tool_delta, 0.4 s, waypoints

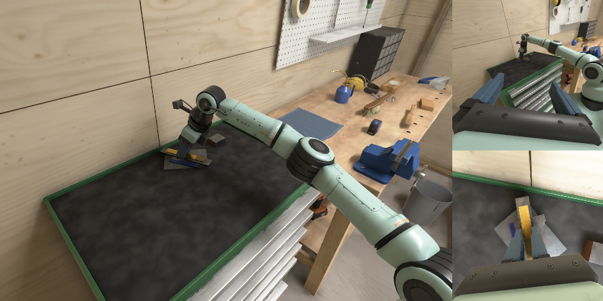R -120 496 684, -41 90 17, 37 0 93, 19. L 86 298 -33, -16 16 97, 94 32 10, 94. Camera 1495, 2 58 81, 100 -4 0

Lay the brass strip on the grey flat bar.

R501499495500500500517 L500500500
